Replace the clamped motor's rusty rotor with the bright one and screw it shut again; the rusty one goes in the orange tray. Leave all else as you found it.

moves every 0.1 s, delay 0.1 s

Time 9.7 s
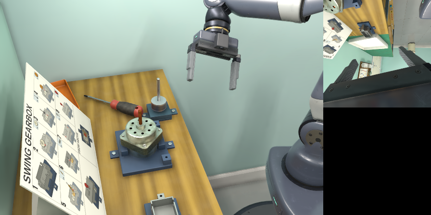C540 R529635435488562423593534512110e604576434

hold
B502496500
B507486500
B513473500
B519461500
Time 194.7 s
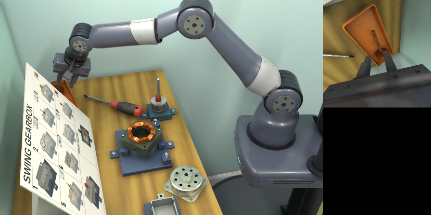C540 R414678496456587520412461475034e521607478

R524479495491515500500
R523481495491515499500
R523481495491515499500
R523480495491515500500
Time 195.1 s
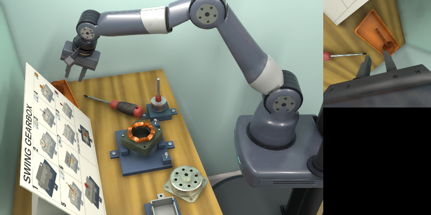C540 R424669494460590517409459502034e529600477

R523480495491515500500
R523481495491515500500
R523481494491515500500
R523481495491515500500
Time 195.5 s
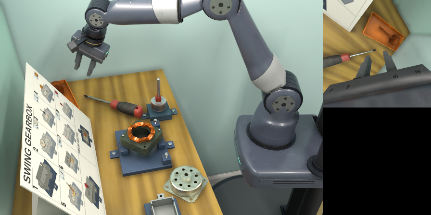C540 R433661492463592513412461528034e537593476

R523480495491516500500
R523481495491516500500
R523482494491515500500
R525485494491515500500
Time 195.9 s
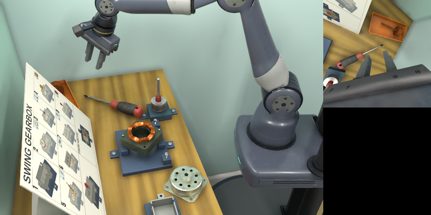C540 R443653489466594509422467553034e546588476

R527487494491515499500
R529491494491515500500
R532496494491515500500
R537503494491514500500
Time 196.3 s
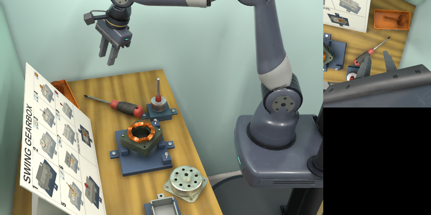C540 R455648487467594503436475573034e556583475

R541510493491515500500
R544517493492514499500
R546522493492514499500
R547523494491514500500
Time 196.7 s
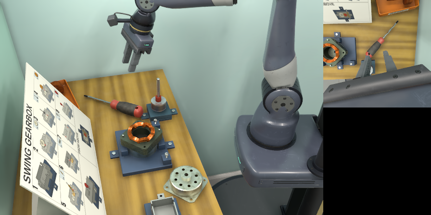C540 R473654484468595498454486588034e571578473

R546523494492514500500
R540524494493512500500
R530525494494510500500
R517525496496507499500
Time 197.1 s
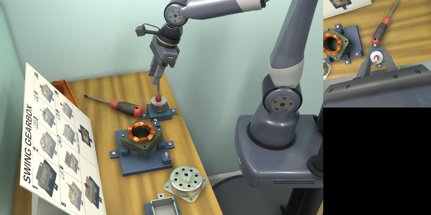C540 R491664481466594494472496596034e586576471

R505525497497504499500
R497522498
R495518499
R497510499
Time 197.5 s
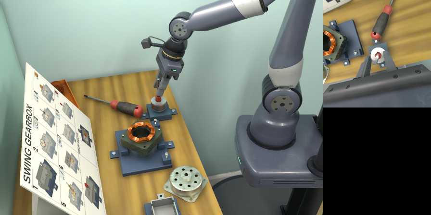C540 R493674480467594492477500597034e585576471

hold
R500500500
R500499500500500500466
hold
hold
